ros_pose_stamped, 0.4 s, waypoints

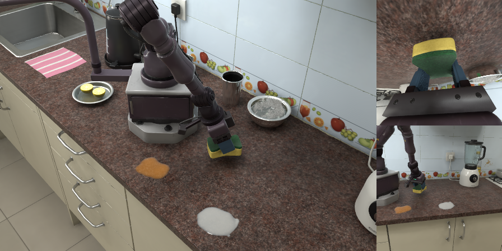R 174 199 65, -5 39 -92, -98 -17 -2, 48. Camera 1031 114 815, -78 -2 -63, -3 100 0
pose: {position: {x: 0.1741, y: 0.1988, z: 0.0650}, orientation: {x: -0.751, y: 0.629, z: 0.148, w: 0.136}}
gripper: {position: 0.0484}

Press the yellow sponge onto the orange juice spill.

pose: {position: {x: 0.2270, y: 0.1156, z: 0.0788}, orientation: {x: -0.688, y: 0.700, z: 0.120, w: 0.153}}
gripper: {position: 0.0471}
